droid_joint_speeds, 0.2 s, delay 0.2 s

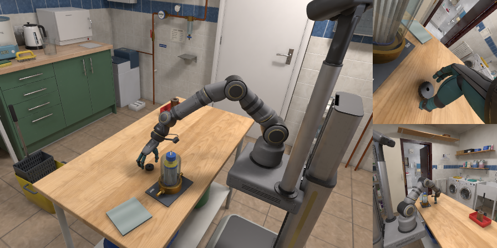R joints -23 41 5 87 44 32 -78, 499 311 852, 0 0 -100, 35 94 0, 60, tips 13 3 105, 18 76 106, 3 75 105. Torso joints 510. Base. Camera -34 975 1558, 41 -76 -50, -86 -50 6

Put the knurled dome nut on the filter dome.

[0.00, 0.00, 0.01, 0.01, 0.00, -0.01, -0.01, 0.62, 0.000, 0.029, 0.000, 0.000, -0.035, 0.000, 0.000, -0.001, 0.000, 0.000, 0.000, 0.000, 0.00]
